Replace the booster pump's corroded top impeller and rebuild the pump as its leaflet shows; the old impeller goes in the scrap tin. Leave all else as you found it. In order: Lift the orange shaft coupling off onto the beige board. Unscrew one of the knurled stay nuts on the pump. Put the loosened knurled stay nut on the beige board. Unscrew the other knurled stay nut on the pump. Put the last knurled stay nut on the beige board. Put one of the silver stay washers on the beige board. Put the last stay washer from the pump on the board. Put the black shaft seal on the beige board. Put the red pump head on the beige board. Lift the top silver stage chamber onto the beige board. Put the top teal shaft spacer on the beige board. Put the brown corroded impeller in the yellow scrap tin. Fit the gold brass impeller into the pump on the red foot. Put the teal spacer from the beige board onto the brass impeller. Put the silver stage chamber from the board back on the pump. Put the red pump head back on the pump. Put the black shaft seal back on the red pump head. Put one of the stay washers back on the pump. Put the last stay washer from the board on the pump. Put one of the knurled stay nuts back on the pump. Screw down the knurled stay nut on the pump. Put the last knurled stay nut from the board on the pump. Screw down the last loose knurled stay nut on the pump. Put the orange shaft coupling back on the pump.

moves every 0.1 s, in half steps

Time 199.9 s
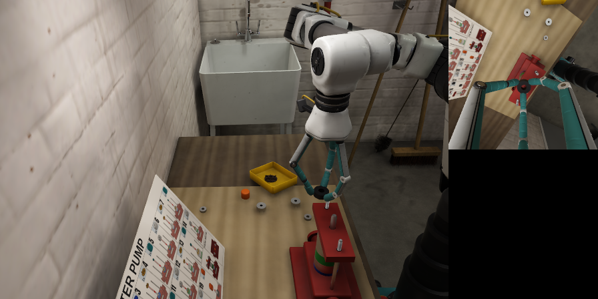C533 R544622399500600500600500496026t500483699i516510699m482511699e549561492

R554518442
R532540467500500500500
R517544484
R507532495e496514499
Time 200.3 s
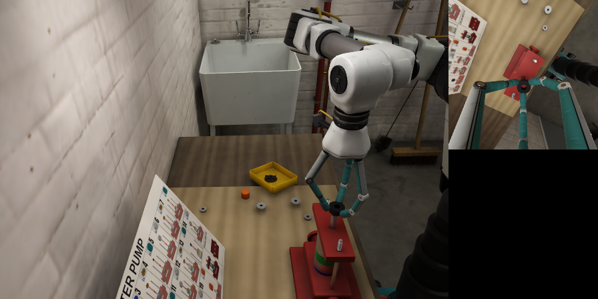C533 R550629394500600500600500496026t500483699i516510699m482511699e548562485

Re499504504
hold
Rt500506498m511494496
hold
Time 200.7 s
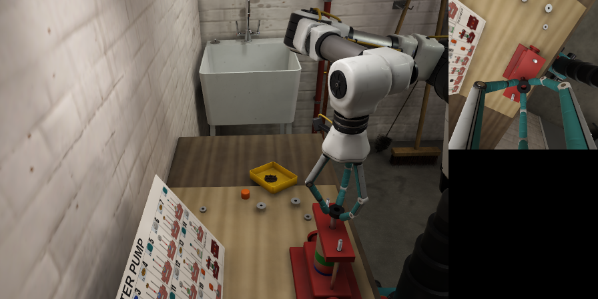C533 R550630394500600500600500496026t500483699i516510699m482510699e548563485

R500498498
R498500498
R496504499
R496510499
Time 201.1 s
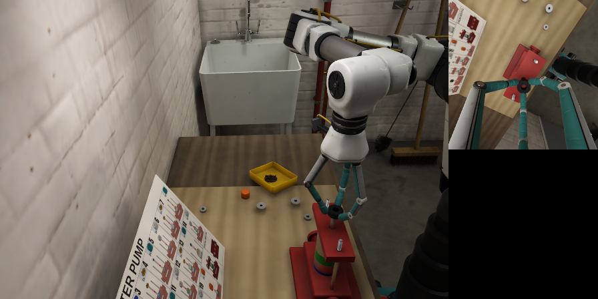C533 R549630394500600500600500496026t500482699i516510699m482510699e548563485

R500514500
R502518498
R502522498
R502530498
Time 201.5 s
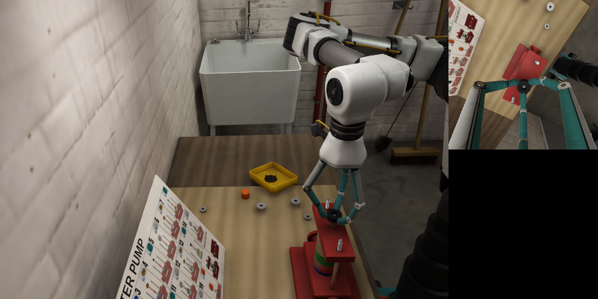C533 R549634394500600500600500496026t500483699i516510699m482511699e548565485

R500538498
R500536498
R500528498
R502516498
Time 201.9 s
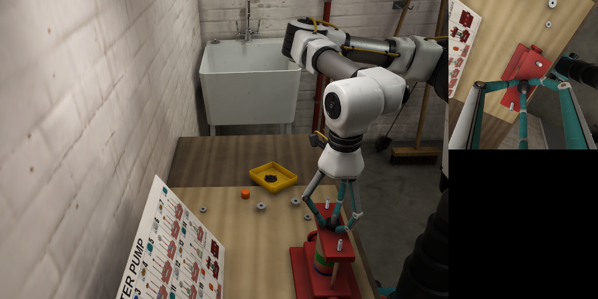C533 R549640394500600500600500496026t500483699i516510699m482511699e547569486

hold
hold
hold
Rt500504499i493495497m508496497
Rt500501500i498498499m503499499
